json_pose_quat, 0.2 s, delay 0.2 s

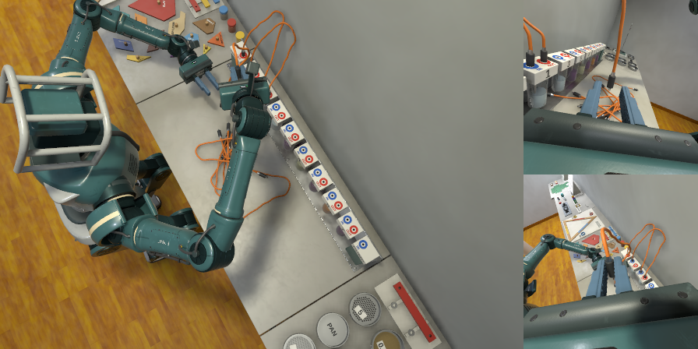R 479 -69 558, 27 84 -48, 95 -31 0, 13. L 468 117 182, 16 -99 -4, -98 -17 13, 30. Base. Camera 249 -540 1429, 17 23 -96, 88 -48 4
{"right": {"position": [0.479, -0.069, 0.558], "rotation": [0.302, -0.695, -0.505, -0.413], "gripper": 0.013}, "left": {"position": [0.468, 0.117, 0.182], "rotation": [0.481, 0.580, -0.430, 0.498], "gripper": 0.030}, "base": [0.000, 0.000, 0.000]}

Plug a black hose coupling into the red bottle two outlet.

{"right": {"rotation": [0.303, -0.695, -0.505, -0.413], "gripper": 0.000}, "left": {"position": [0.468, 0.102, 0.177], "rotation": [0.481, 0.580, -0.430, 0.497]}}
